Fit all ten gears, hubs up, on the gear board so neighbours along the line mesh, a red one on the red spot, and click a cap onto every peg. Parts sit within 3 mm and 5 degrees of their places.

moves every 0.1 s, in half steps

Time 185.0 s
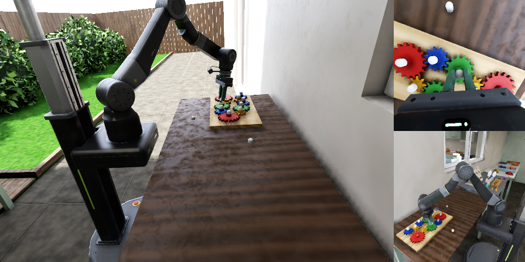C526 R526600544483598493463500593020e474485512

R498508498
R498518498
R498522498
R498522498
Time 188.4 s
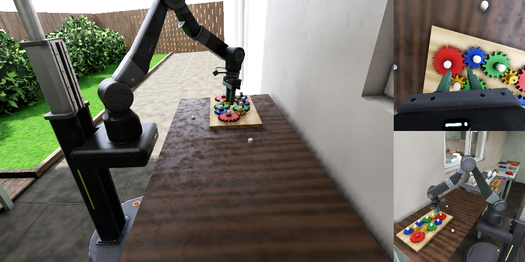C526 R534596514488599497472500596038e476476494

R525500394501512494500
R525500394501512494500
R523502394501510494500
R525504394501510494500
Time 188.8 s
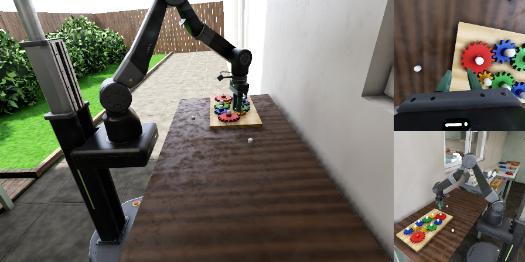C526 R540595489493600499481499598038e478474482

R525506394499510494500
R525510394499510494500
R524518396501510494500
R523534402501510494500
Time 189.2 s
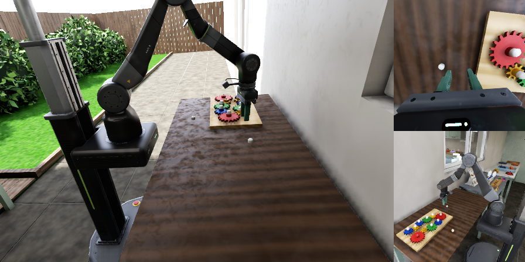C526 R546598466497600500489499599038e483475471

R520548414499510494500
R514552445499508496500
R505544476498506498500
R501526494
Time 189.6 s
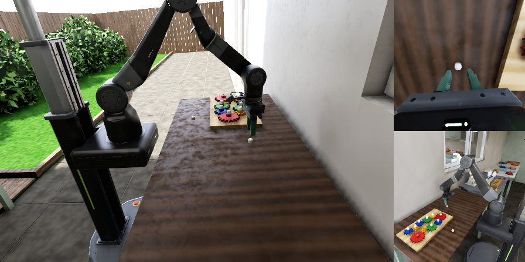C526 R549608453499600500495500600038e490480465

R498508500500500498500
hold
hold
R498502500
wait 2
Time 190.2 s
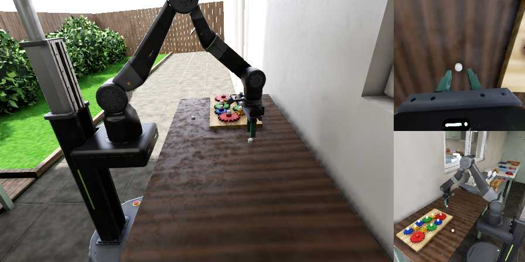C526 R549609453500600500495500600038e490481465

R498502502
hold
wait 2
R496528497
R495552493
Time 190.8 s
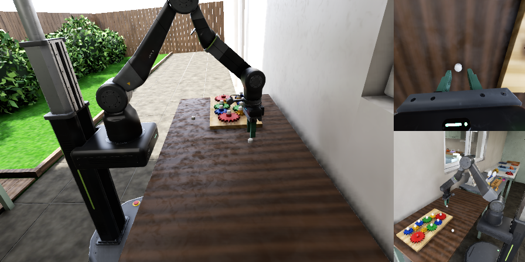C526 R549611453500600500495500600038e491482465

R495548495
R496526497
R498510500
hold
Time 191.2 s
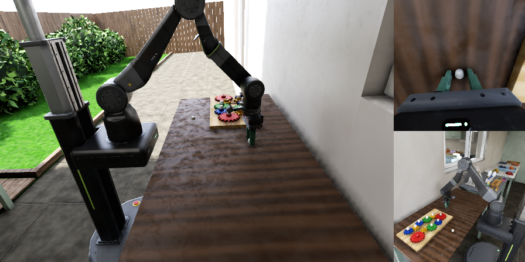C526 R548618453500600500495500600038e495485465

hold
R498502500500500500462
hold
hold
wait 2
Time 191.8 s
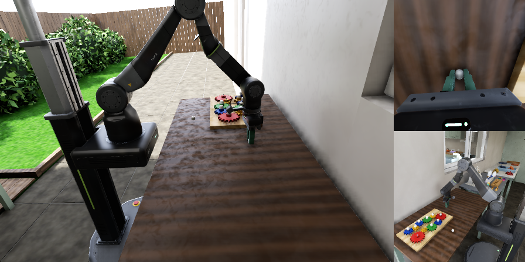C526 R548618453500600500495500600020e495486465

hold
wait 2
R498478502
R497450506500498500500
R494426525500494500500
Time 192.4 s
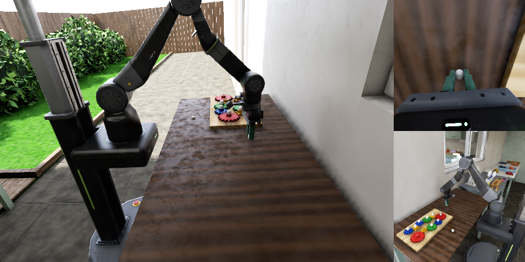C526 R548611454500600500494500600020e492482465

R493420552500490500500
R489432577500488500500
R485454595500488500500
R483474607500488500500
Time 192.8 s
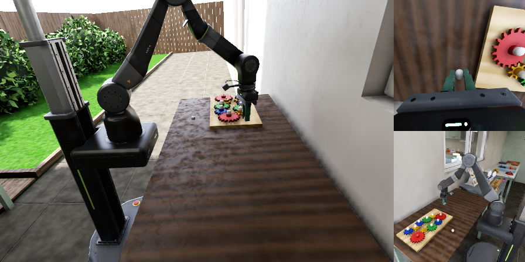C526 R546597471500600500485500599020e482474472

R483486611500488500500
R485494611502488500500
R485498611502488500500
R483502611502488500500
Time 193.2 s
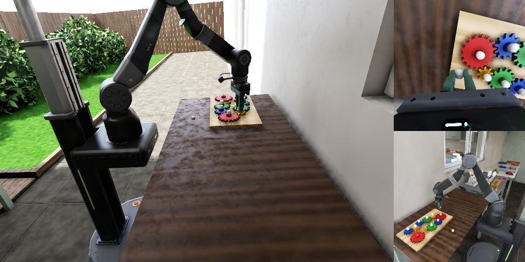C526 R543596496500600500476500597020e478474484

R483502613500488500500
R483502611500488500500
R485500611502488500500
R483500611502488500500
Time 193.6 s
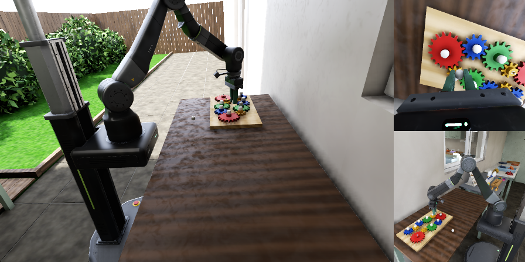C526 R540596520500600500468500595020e475476496

R483500611502488500500
R483500611502488500500
R485502611502490500500
R485504609500490500500
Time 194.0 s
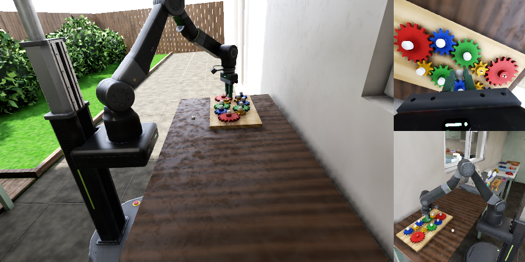C526 R537596541500600500461500592020e473481508

R484510603500488500500
R488520575502490500500
R493528539502494500500
R498520514
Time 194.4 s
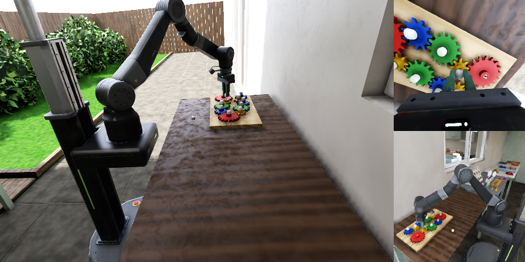C526 R535601558499600500455500589020e472488517

hold
hold
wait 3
R499500496
hold
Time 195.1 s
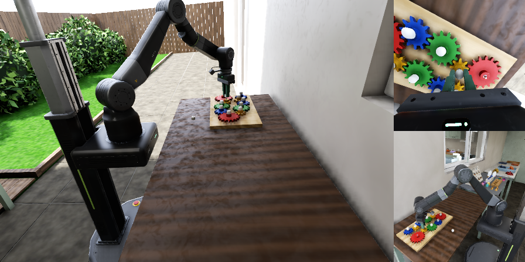C526 R535601558499600500455500589020e473488518

hold
hold
R498508498
R498518498
R498522500
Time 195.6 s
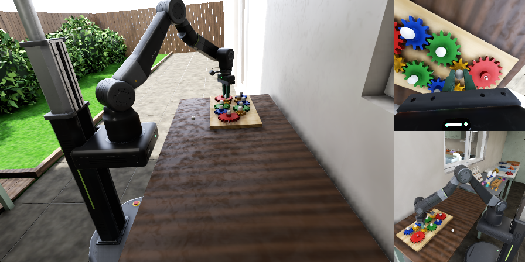C526 R535603558499600500455500589020e473489518

R498520500
R498518500
R498518498
R498518498
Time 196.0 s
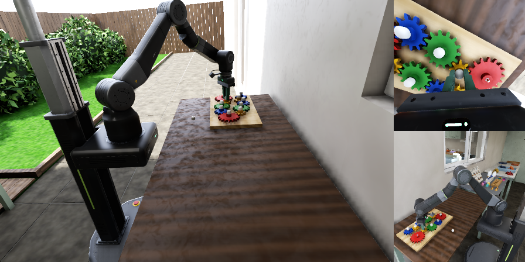C526 R535605558500600500454500589020e474490519

R498516498500500500500
R498508498
R498498498
R498496498
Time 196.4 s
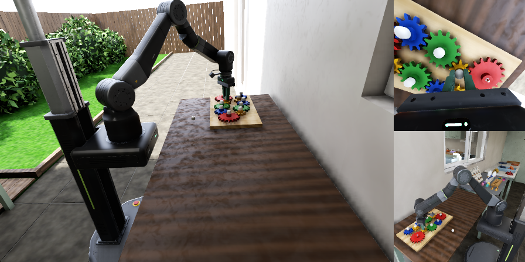C526 R535605558500600500455500589020e474490519

hold
hold
R498496498500500500518
hold
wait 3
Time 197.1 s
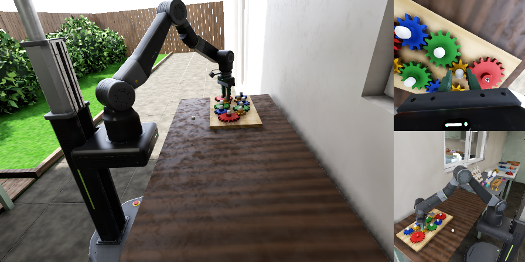C526 R535604558500600500454500589038e474490519

hold
hold
hold
R494478497
R485458490
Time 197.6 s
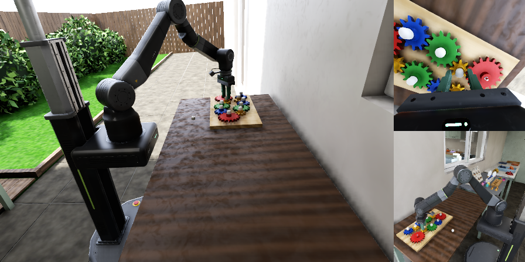C526 R534601558500600500455500589038e473489518

R456456470500498498500
R426472448
R410484437500498500500
R408494435500498500500
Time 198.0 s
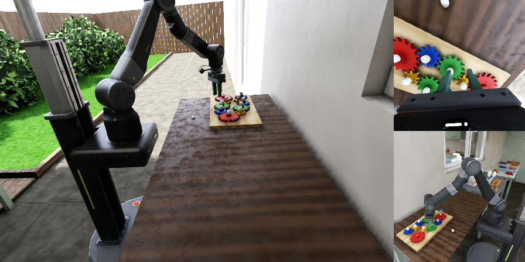C526 R521596549500600500453500588038e463477511

R408500435500498500500
R408504435500496502500
R408508435
R410516435500498500500
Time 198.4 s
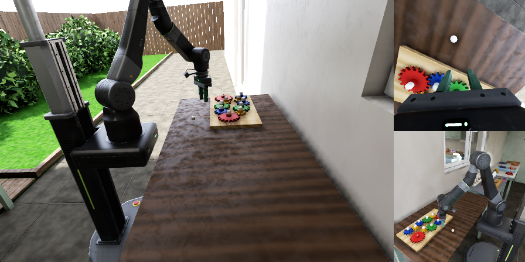C526 R499597534500600500451500587038e453467503

R416534438500498500500
R425550445
R452552465498498500500
R478544483
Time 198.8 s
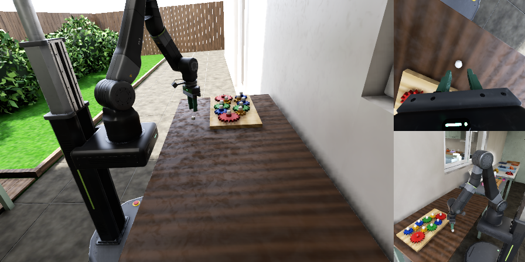C526 R486606525501600500450501587038e449466504

R493528493
hold
hold
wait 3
R500502500
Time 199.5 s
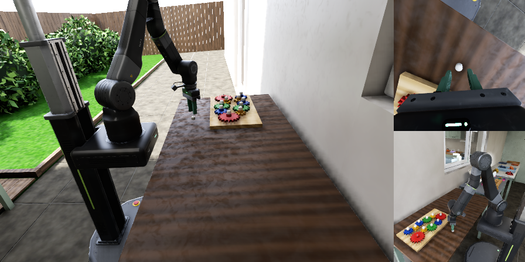C526 R486608524500600500450501587038e451467506

hold
hold
R500502498
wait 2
R497530495
R493554491
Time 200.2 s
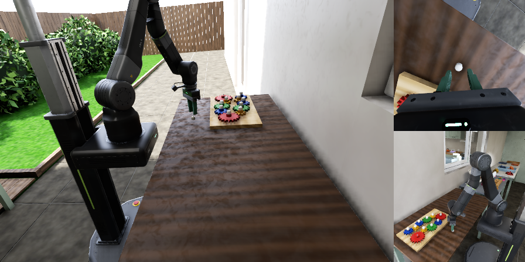C526 R486611524501600500450501587038e452469508

R495548493
R499526496
R498512498
hold
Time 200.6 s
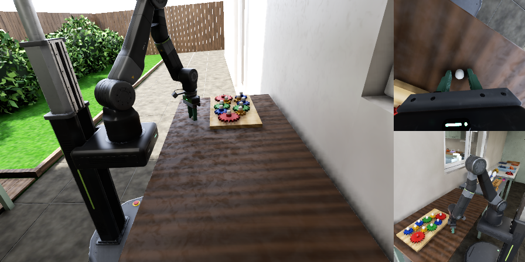C526 R485618523500600500450501587038e456473512

hold
R500502498500500500462
hold
hold
hold
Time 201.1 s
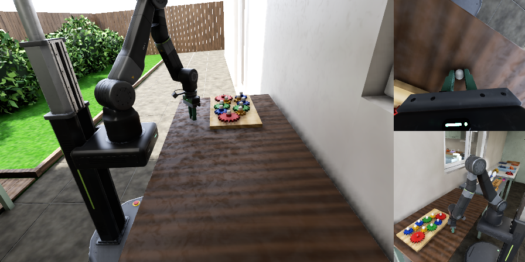C526 R485618523500600500450501587020e456474512

hold
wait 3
R498480498
R502456500
R512432514502498500500
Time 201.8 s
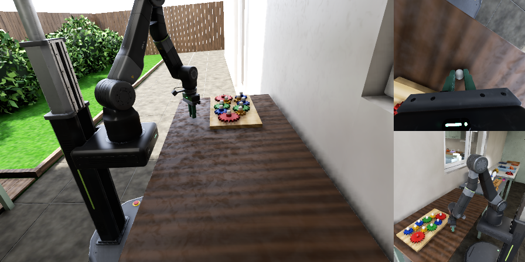C526 R485615523500600500450501587020e453470509

R524422528
R540432546
R552450562
R561470571498498500500
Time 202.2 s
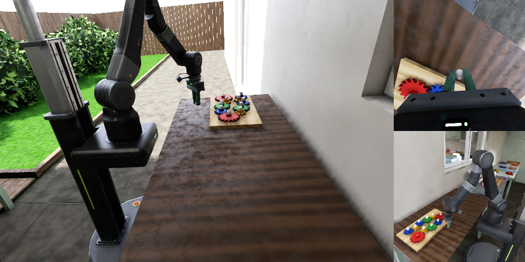C526 R494599533500600500449500586020e450466503

R565484573
R566494576500498500500
R566498576
R566500576502498498500
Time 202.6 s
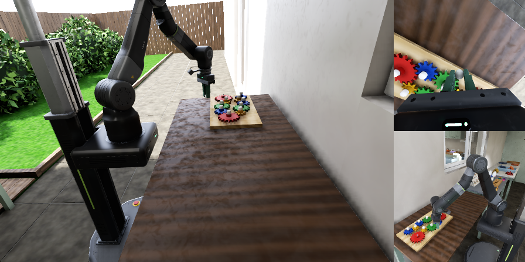C526 R506596547500600499448501585020e456473511

R566502576
R564502575
R565502573500498500500
R565506573
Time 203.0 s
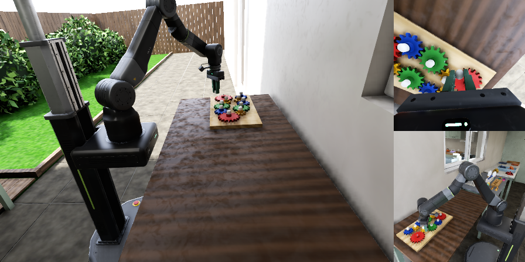C526 R522596566500600499447501585020e464484520

R561512571
R544520550502498498500
R525526526
R509518507
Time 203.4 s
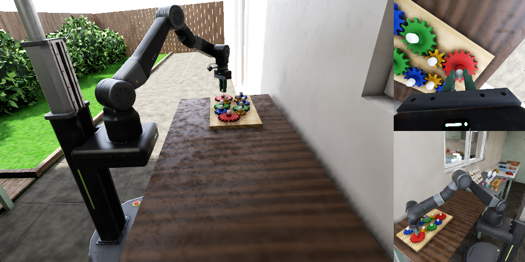C526 R533600577500600500446500584020e470495527

hold
hold
hold
hold
R496500499
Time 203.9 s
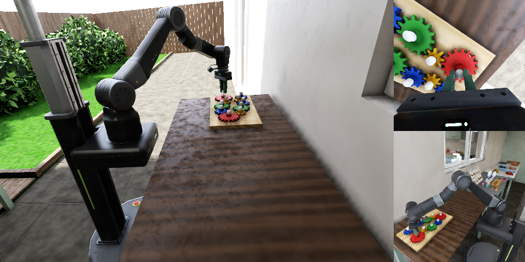C526 R533601577501600500446500584020e471496527

hold
R496500497
hold
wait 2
R498508500
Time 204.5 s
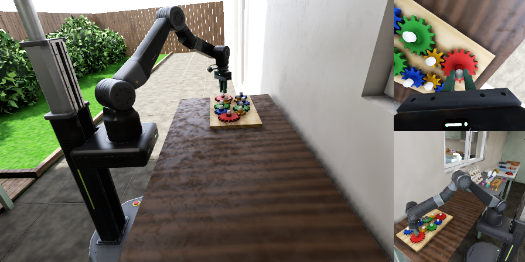C526 R533601577501600500446500584020e471496527

R498518500
R498524498
R498522498
R498520498
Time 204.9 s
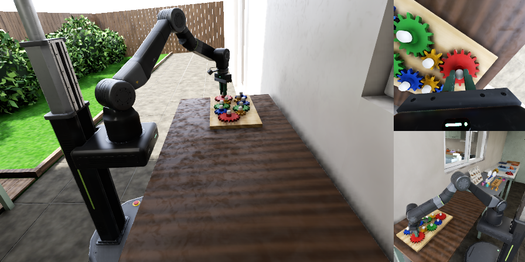C526 R533605577500600500446500584020e471498528

R498520498
hold
R498518500
R498508500
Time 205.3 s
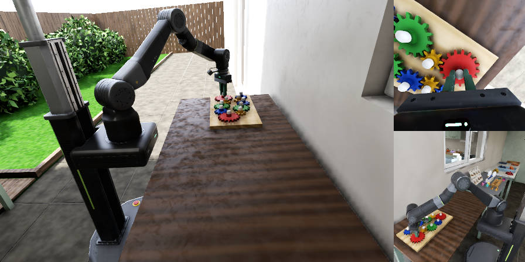C526 R533605577501600500446500584020e472498528

R498498500
hold
R498496500
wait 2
R498496500500500500518
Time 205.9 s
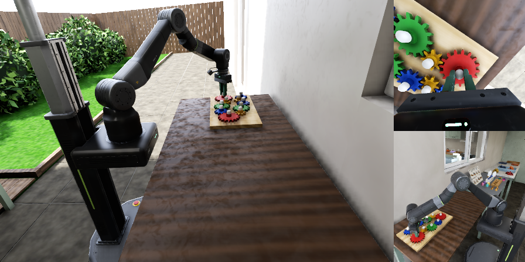C526 R533605577500600500446500584020e471498528

hold
hold
R498498498
hold
hold
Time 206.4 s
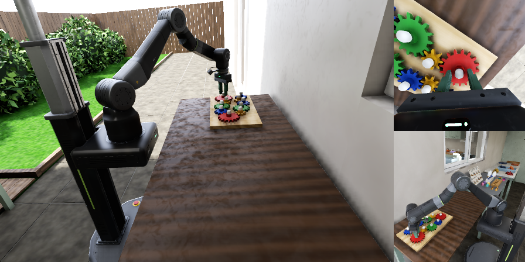C526 R533604577500600500446500584038e471498528

R498482498
R498460498500500500540
R498434498500500500540
R496420497500500500540
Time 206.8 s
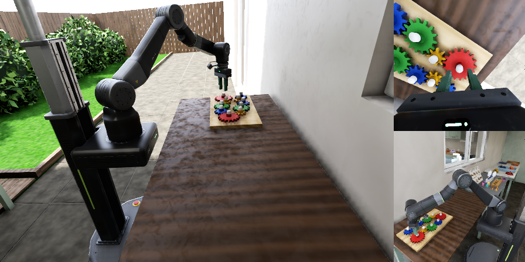C526 R533594577500600500446500584038e470494526

R493412493500500500540
R486414486500500500540
R473424474500500500540
R463436463500500500532
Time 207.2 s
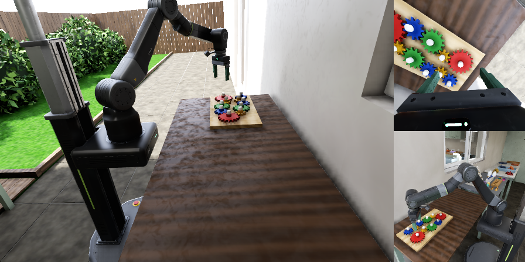C526 R529577573500600500446500584108e464484520

R463462463
R470484470
R482498483
hold
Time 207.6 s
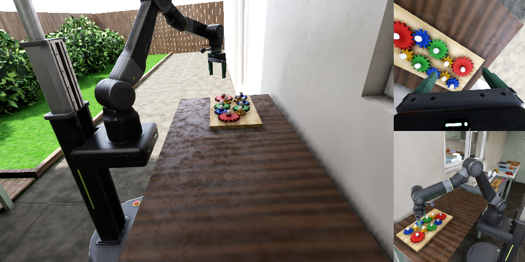C526 R524573568500600500446500584110e459477514

hold
hold
hold
hold
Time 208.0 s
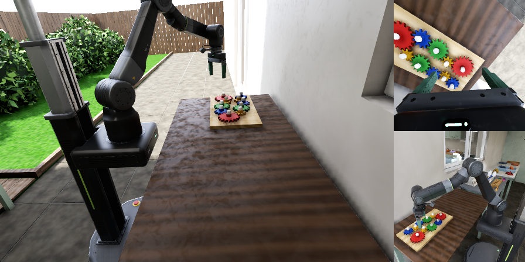C526 R524573569500600500446500584110e459477514

hold
hold
hold
hold
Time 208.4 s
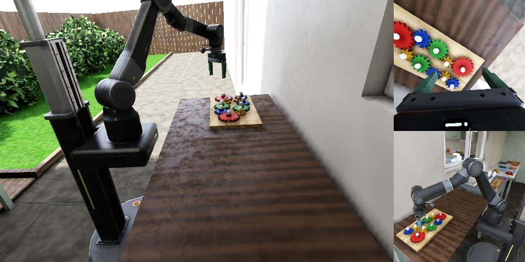C526 R524573569500600500446500584110e459477514

done
